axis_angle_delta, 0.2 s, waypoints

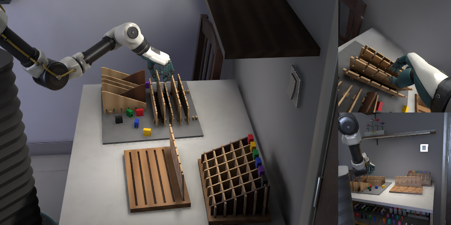R 580 -380 141, 3 -3 -100, 72 -69 5, 16, tips 15 31 124, 24 62 126, 6 62 125, -10 40 66, -22 39 59. Base. Camera -685 -1569 1067, 63 57 -53, 67 -74 -1

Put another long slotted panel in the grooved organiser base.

position: -0.1 0.0 -3.3; rotation: 0.76 0.65 -0.01 0.4; gripper: 1.6; thumb: 0.0 0.0 0.0; index: 0.0 0.0 0.0; middle: 0.0 0.0 0.0; ring: 0.0 0.0 0.0; little: 0.0 0.0 0.0
base: 0.0 0.0 0.0
